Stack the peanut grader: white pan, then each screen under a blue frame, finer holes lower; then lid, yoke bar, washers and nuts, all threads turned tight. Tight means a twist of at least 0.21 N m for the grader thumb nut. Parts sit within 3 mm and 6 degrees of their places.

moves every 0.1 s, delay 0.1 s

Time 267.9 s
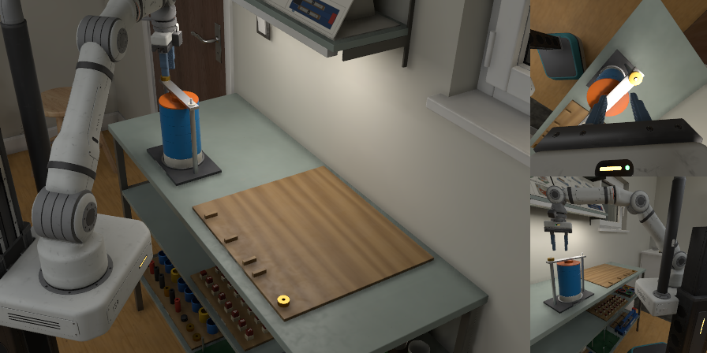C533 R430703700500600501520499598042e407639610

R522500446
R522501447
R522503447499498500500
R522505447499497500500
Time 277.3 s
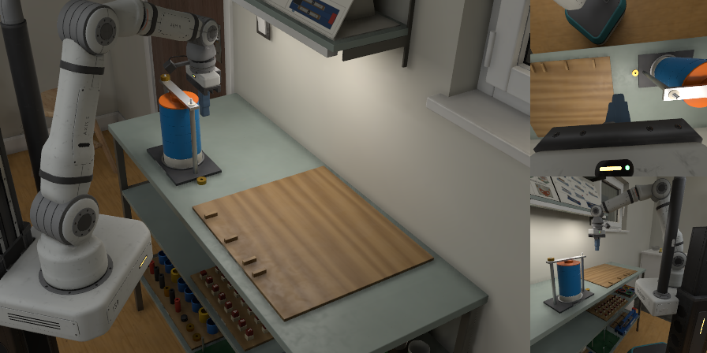C533 R459709647500600500450500587000e410620574

R501510501502492501540
R502516501502487501536
R503520501503484501500
R502522502504482501500
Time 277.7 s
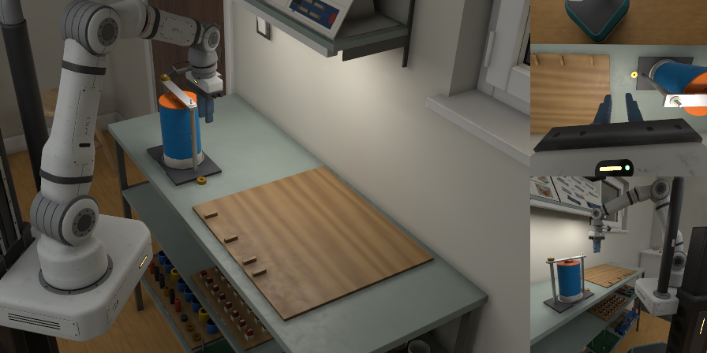C533 R460713648499600502439498579029e411620575

R501522502504481501500
R502522502504481501500
R502523502504482501500
R502522502505482500500
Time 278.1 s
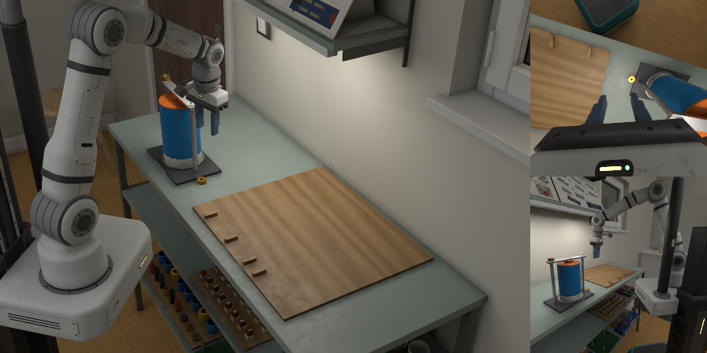C533 R461722649496600507421493561042e414621577

R502521502505482500500
R501522502505482500500
R502523502505482500500
R501522502505482499500
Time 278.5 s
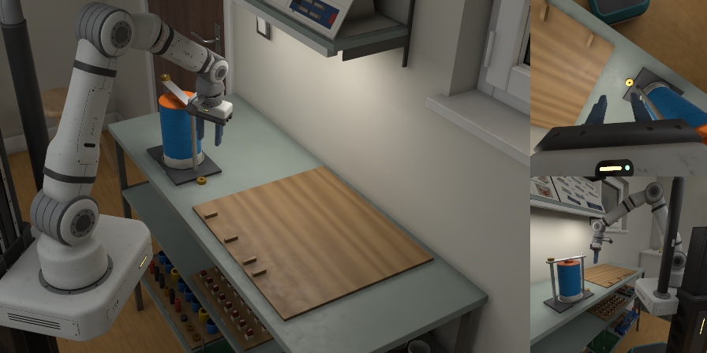C533 R461732649493599512408489538042e417623579

R501521503505482499500
R499522505505482499500
R499522506506482499500
R498522506506482498500
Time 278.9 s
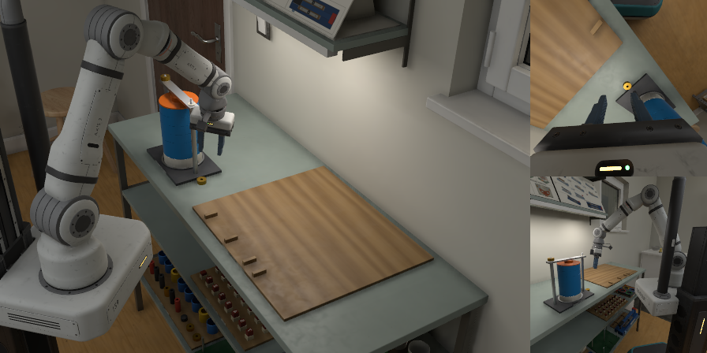C533 R461742651490598518401488510042e421626584

R497522506506482498500
R496522508505482498500
R495522510506482498500
R494522511506482498500
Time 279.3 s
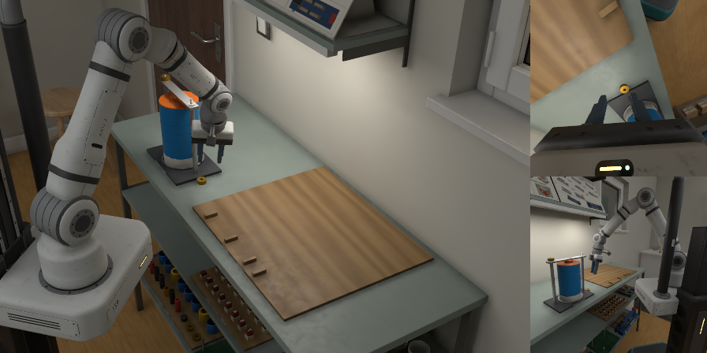C533 R460749654487597522401490487042e424629587

R492522512506482497500
R492522513506483497500
R491522513506483497500
R493518511506485497500
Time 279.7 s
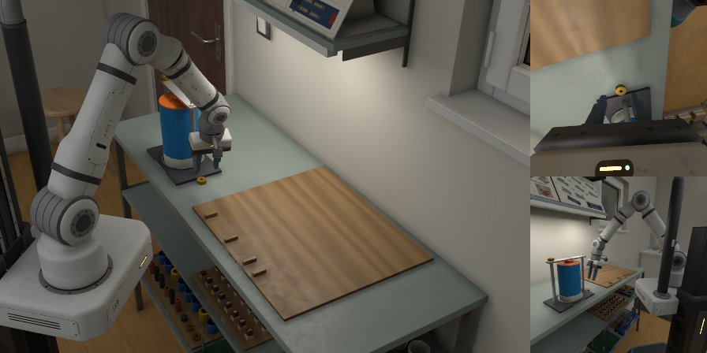C533 R456760659484595527408496460042e428634594

R495514509505488498500
R497508505503493499500
R499504502
hold
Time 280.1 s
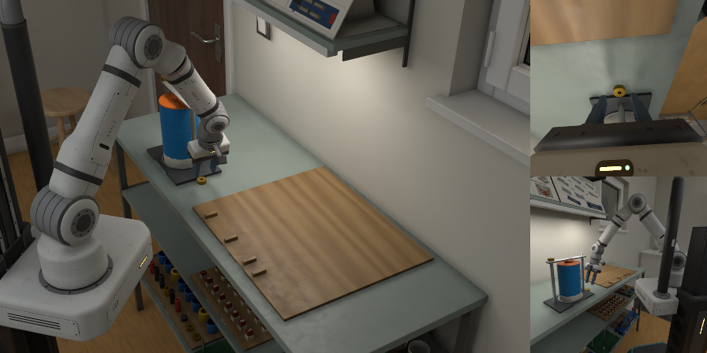C533 R455764662482594529414500449042e429637597

hold
hold
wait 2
R498508503
R496517505
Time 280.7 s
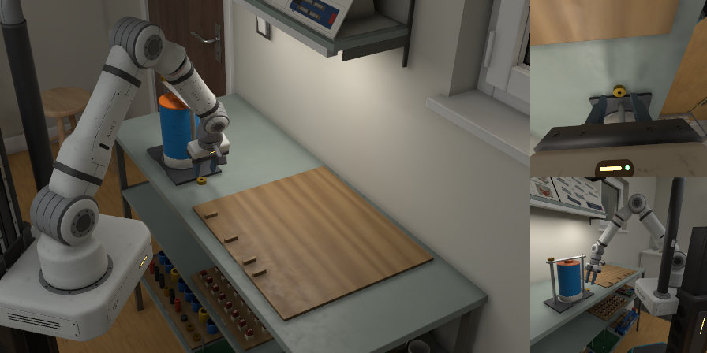C533 R455764662483594530414500450042e429637597

R495521506
R496517506
R497513504
R498510503
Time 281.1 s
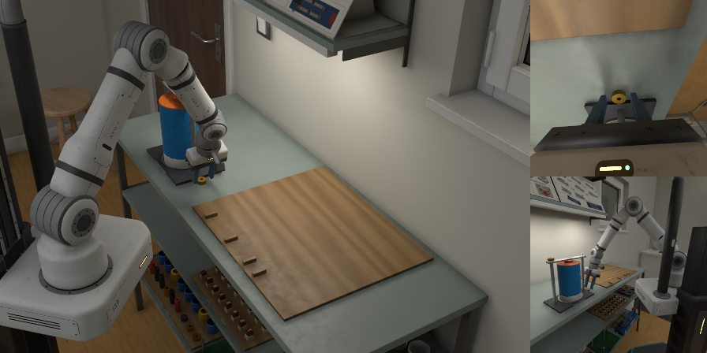C533 R453771664483594529414500450042e431641601

hold
hold
hold
R499500500500500500460
R500500500500500500460
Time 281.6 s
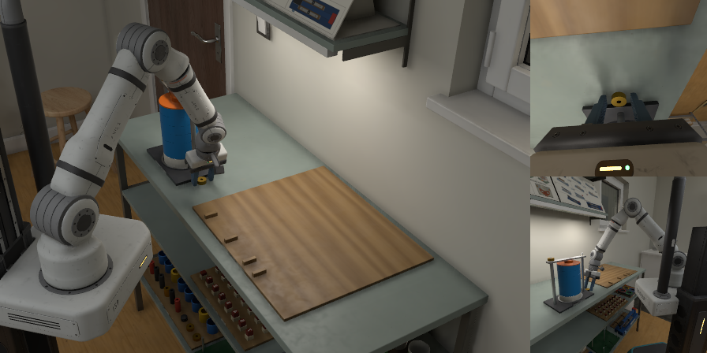C533 R453773665483594530414500450042e431642603

R500500500500500500460
hold
hold
hold
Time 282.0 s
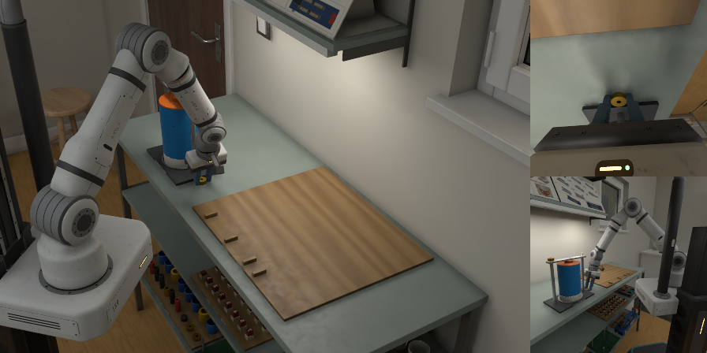C533 R453773665482594530414500450027e431643603

R503498494
R508496485
R514496476
R517498472
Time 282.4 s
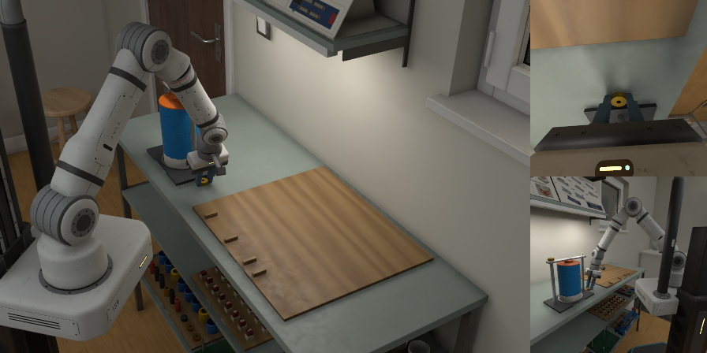C533 R455772661483594530414500450027e432642601

R514501475
R510502483
R504503491500500499513
R502503496
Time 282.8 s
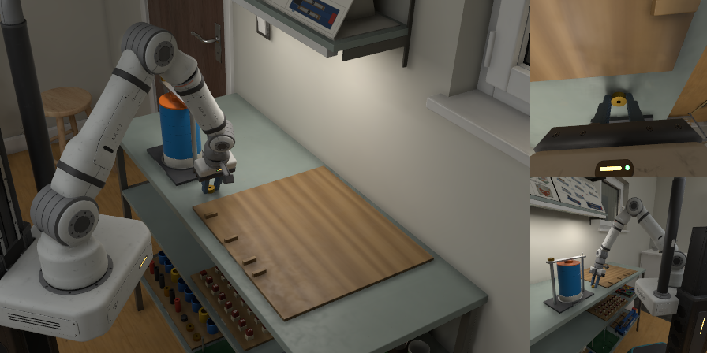C533 R460773652483594530414500450027e436640596

hold
hold
hold
hold
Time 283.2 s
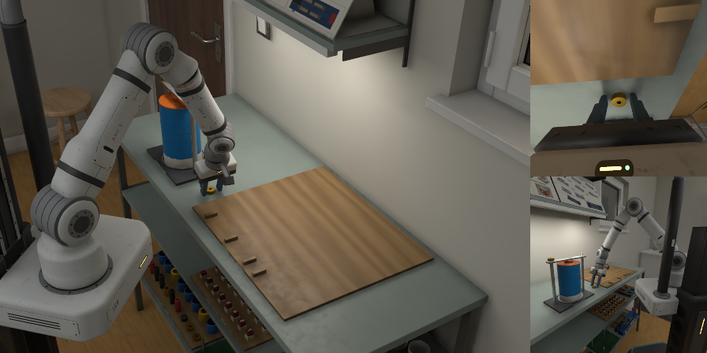C533 R460773652483594530414500450040e436640596

R500500500498500500500
R500500500495500498500
R499500501491500495500
R499500501488500493500
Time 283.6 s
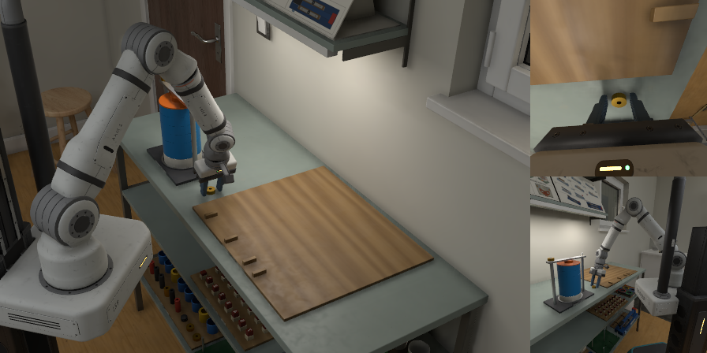C533 R460774652485595526414500450040e435640597

R499501501487500492500
R500501500486500492500
R500501500488500493500
R500500500490500494500
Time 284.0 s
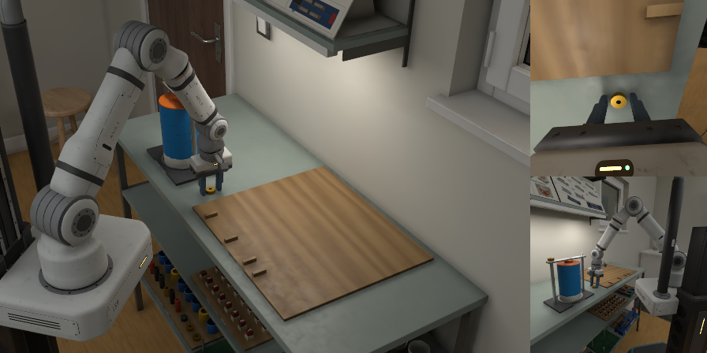C533 R460774652495600508414500449040e431641601

R500500499493500496500
hold
hold
hold
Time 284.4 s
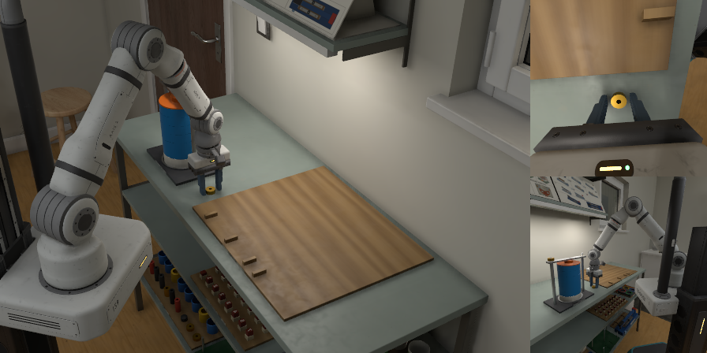C533 R460774652500600500414500449040e428642604

hold
hold
hold
R500500501500500500460
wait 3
